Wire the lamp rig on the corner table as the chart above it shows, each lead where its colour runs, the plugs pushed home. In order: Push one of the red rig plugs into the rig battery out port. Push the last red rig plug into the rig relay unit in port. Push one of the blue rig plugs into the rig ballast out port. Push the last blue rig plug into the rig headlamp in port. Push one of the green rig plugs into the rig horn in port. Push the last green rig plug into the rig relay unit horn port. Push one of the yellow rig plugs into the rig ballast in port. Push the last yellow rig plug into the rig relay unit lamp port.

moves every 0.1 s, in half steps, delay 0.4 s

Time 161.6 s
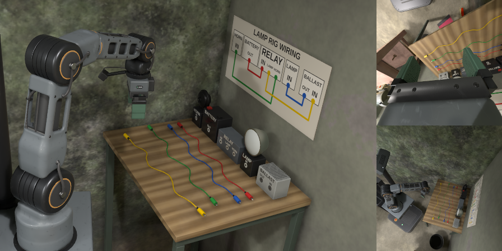C528 R479664577499600501481499598094e438600504

hold
R500504500
R500516500e500516500
R500530500e500534500
R500544500e500546500
R500554500e500546500
R500556500e500544502
R500548500e500542500
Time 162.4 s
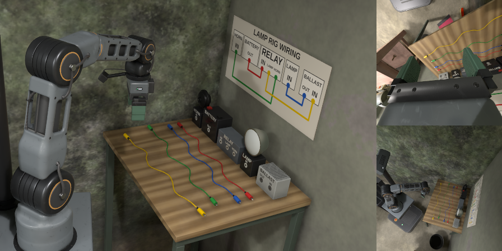C528 R479666577499600501481499598094e438601504

R500540500e500542500
R500540498e500542500
R500542500e500542500
R500540500e500542500
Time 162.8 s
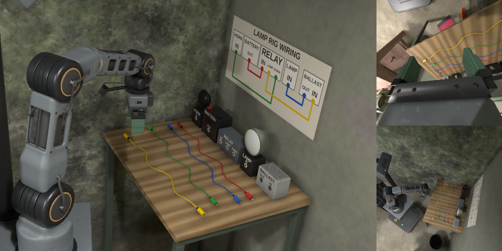C528 R479677577499600501481499598094e438611504

R500538500e500542500
R500532500e498542498
R500518500e498532498
hold
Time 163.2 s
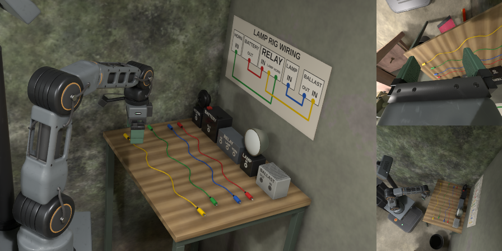C528 R479686577499600501481499598094e438619504

hold
hold
hold
hold
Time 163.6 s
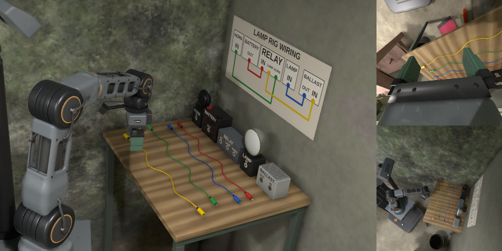C528 R479691577499600501481499598094e438628504

B500500503
B500500509
B500500519
B500500530
B500500540
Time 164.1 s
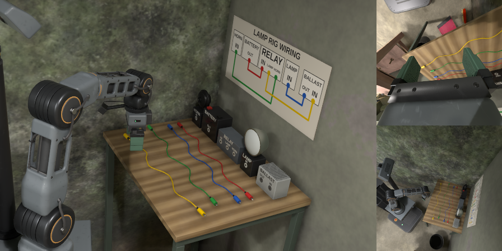C528 R479691577499600501481499598094e438628504

B500500549
R498500500 B500500556
B500500563
B500500569
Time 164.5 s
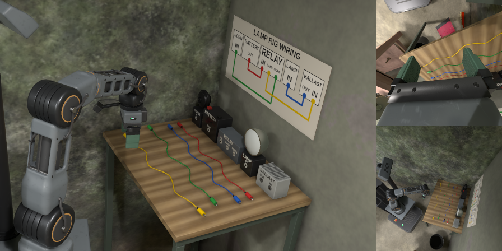C528 R473691581499600501475499597094e437628505

B500500574
B500500578
R500500500 B500500582
B500500584
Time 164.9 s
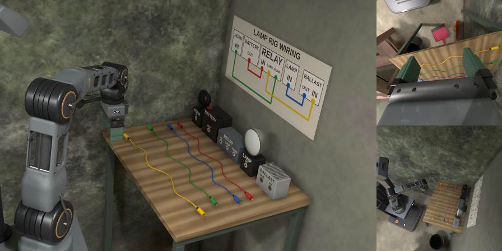C528 R457691589499600500459499591094e434628508

B500500586
B500500585
B500500584
B500500580
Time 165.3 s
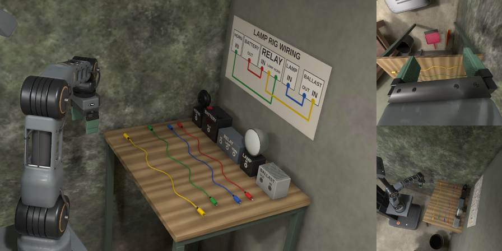C528 R433691596499600500439499579094e430628512

R500500500 B500500577
B500500572
B500500566
B500500559
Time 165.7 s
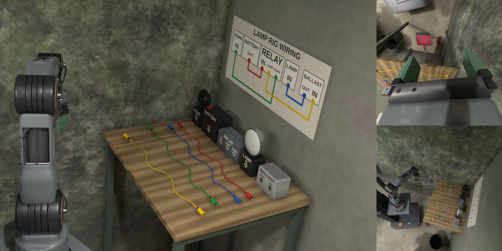C528 R407691597499600500422499562094e424628514

B500500551
R502500500 B500500543
B500500534
B500500524
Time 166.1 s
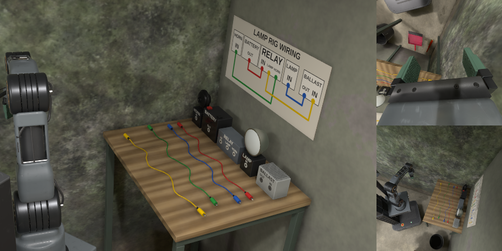C528 R385691592499600500411499545094e418628515

B500500514
R502500502 B501500504
B504500492
B509500478
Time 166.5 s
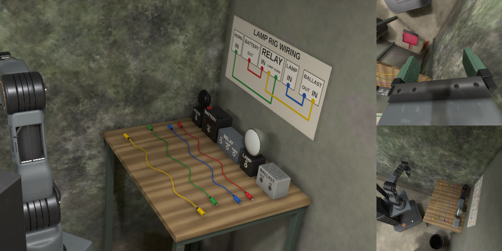C528 R374691588499600500406499534094e415628515

B515499463
R502500502 B521499450
B526499441
R504500502 B530498433
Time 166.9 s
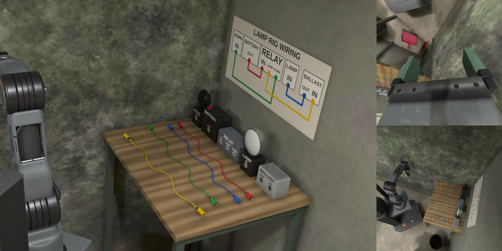C528 R374691589499600500406499534094e415628516

B532498426
B533497423
R500500498 B534497423
B534497424
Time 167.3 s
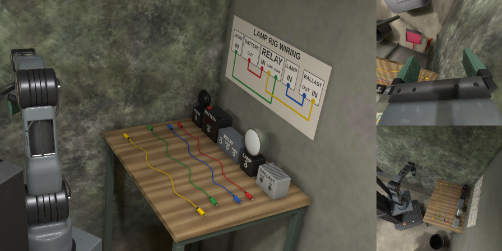C528 R392691603499600500412499547094e421628524

B533498429
B530498434
B526498442
B521499451
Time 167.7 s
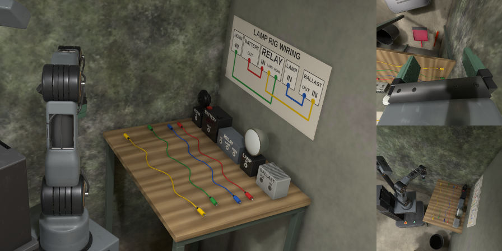C528 R425691618499600500425499566094e435628534

B516499465
R496500500 B510499478
hold
R496500500
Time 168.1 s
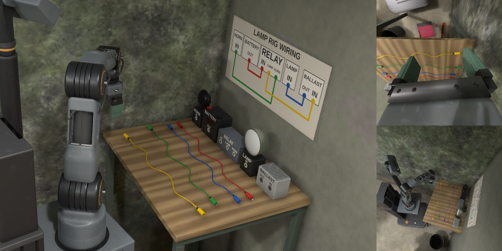C528 R454691625499600500439499579094e448628541

R496498498
hold
hold
R514504514502508504460 B500500500
